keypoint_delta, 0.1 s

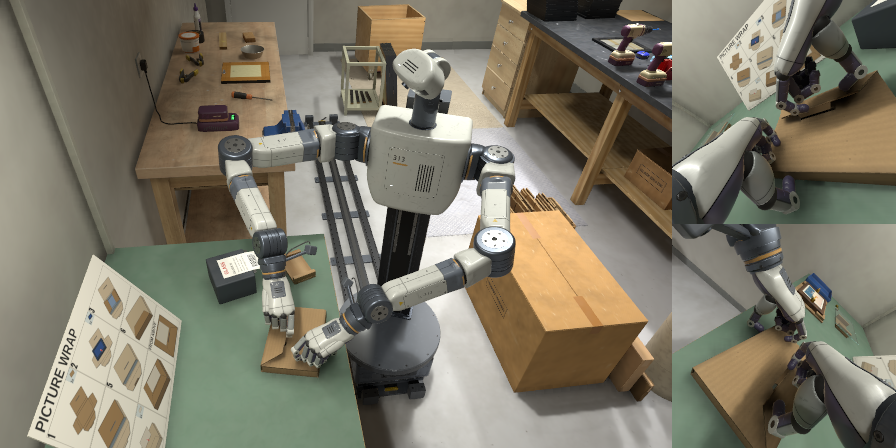R -93 982 758, 2 100 -5, 25 -5 -97, 31, tips 16 15 107, 16 80 108, 6 43 74, -10 40 66, -21 39 59. L -22 1005 674, -23 97 -9, 89 25 38, 30, tips 16 -16 107, 16 -78 108, 6 -44 74, -10 -41 66, -21 -39 60. Camera 1900, 2 64 77, 100 -4 0

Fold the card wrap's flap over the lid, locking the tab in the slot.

R506503489491496521498504514t500500500i500499500m500500500r500500500l500500500 L498510500510501503501501499t500501500i500500503m500500500r500500500l501500500
